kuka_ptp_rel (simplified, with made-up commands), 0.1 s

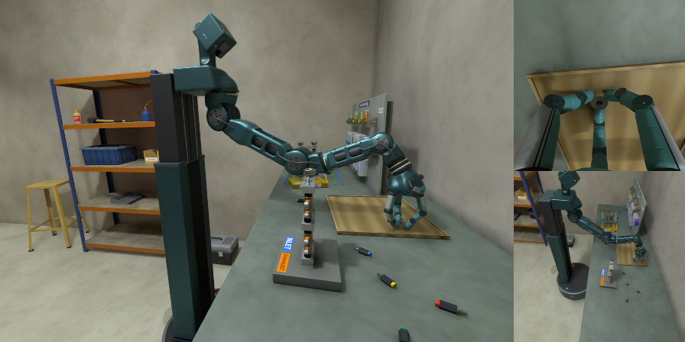R joints 14 56 55 -13 -73 -162, 683 -171 28, 0 0 -100, -84 54 0, 23, tips 0 -19 152, 17 10 153, -18 10 152. Torso joints 584. Base. Camera 414 -929 342, -21 96 -20, 98 21 -3

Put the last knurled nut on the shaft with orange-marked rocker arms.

PTP_REL {A1 0.32, A2 0.52, A3 2.21, A4 0.04, A5 -2.70, A6 -0.45}
GRIP(7.8)
